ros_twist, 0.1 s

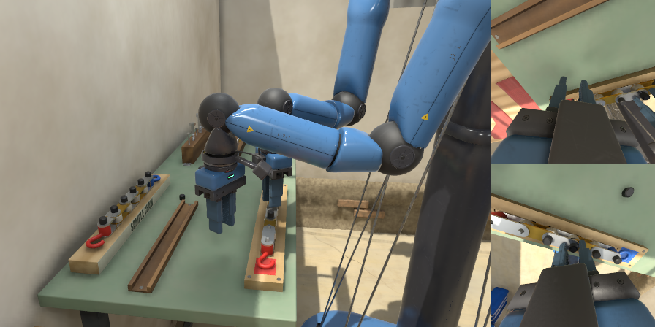R 372 24 67, 0 0 -100, 28 -96 0, 24. L 496 140 78, 0 0 -100, -69 -72 0, 27. Base. Camera 522 777 452, -11 -93 -36, -99 11 1

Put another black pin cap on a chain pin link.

right_twist: {linear: {x: 0.053, y: -0.065, z: 0.048}, angular: {x: 0.00, y: 0.00, z: 0.00}}
right_gripper: {position: 0.021}
left_twist: {linear: {x: 0.000, y: 0.000, z: 0.000}, angular: {x: 0.00, y: 0.00, z: 0.00}}
left_gripper: {position: 0.027}
cmd_vel: {linear: {x: 0.000, y: 0.000}, angular: {z: 0.00}}
